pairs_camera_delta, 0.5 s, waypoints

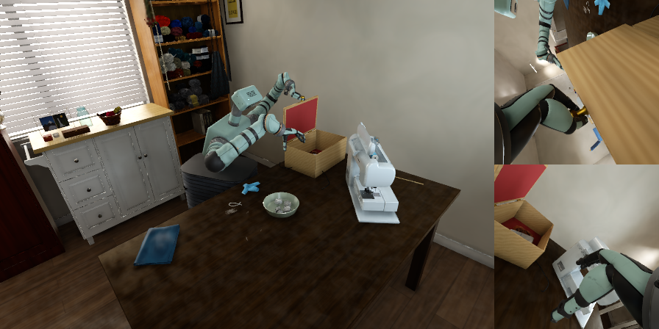R 226 -95 1319, 32 79 52, 88 -45 14, 81, tips 12 -10 103, 18 88 105, 3 90 105. L 338 -395 1636, 84 53 -13, 41 -47 78, 0, tips 15 -33 103, 14 -44 104, 5 -38 53. Base. Camera 845, -8 -88 -47

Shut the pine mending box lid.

R: position x=+0 y=+0 z=+0 thumb thumb_x=+0 thumb_y=+0 thumb_z=+0 index index_x=+0 index_y=+2 index_z=+0 middle middle_x=+0 middle_y=+0 middle_z=+0 | L: position x=-2 y=-1 z=-1 rotation rx=+0.2 ry=+0.0 rz=+0.1 thumb thumb_x=-4 thumb_y=-8 thumb_z=-3 index index_x=+1 index_y=+6 index_z=-2 middle middle_x=+0 middle_y=+1 middle_z=+0 | base forward=+0 left=+0 turn_left=+0.0
